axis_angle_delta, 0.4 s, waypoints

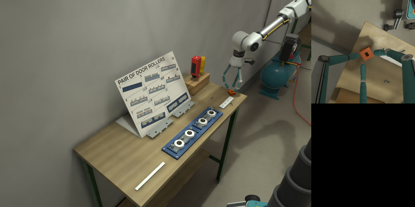R 301 -517 45, 0 0 -100, 54 84 0, 39, tips 0 -20 199, 33 19 199, -17 10 199. Base. Camera 490 732 801, 18 -78 -60, -98 -21 -1

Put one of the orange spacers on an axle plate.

position: -0.2 0.0 -2.4; rotation: -0.97 -0.20 0.12 0.4; gripper: 3.9; thumb: 0.0 -0.1 0.0; index: 0.1 0.0 0.0; middle: 0.0 0.0 0.0
base: 0.0 0.0 0.0
